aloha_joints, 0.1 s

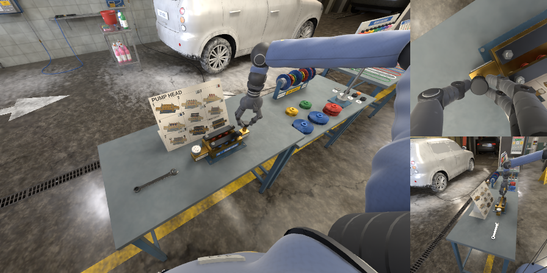R joints 107 57 -115 107 -77 5 64, 718 -421 109, 0 -1 -100, 28 96 -1, 28, tips 0 -26 176, 15 24 178, -15 24 178. Torso joints 720. Base. Head -15 46. Camera 134 -29 696, 67 -17 -72, -26 -97 0
[1.861, 0.991, -2.013, 1.859, -1.343, 0.084, 1.126, 0.18, 0.000, -0.026, 0.176, 0.015, 0.024, 0.178, -0.015, 0.024, 0.178, 0.720, 0.000, 0.000, 0.000, -0.261, 0.805]

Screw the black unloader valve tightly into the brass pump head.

[1.840, 1.001, -1.982, 1.861, -1.354, 0.080, 1.557, 0.09, 0.000, -0.013, 0.172, 0.015, 0.013, 0.175, -0.015, 0.015, 0.175, 0.720, 0.000, 0.000, 0.000, -0.261, 0.805]
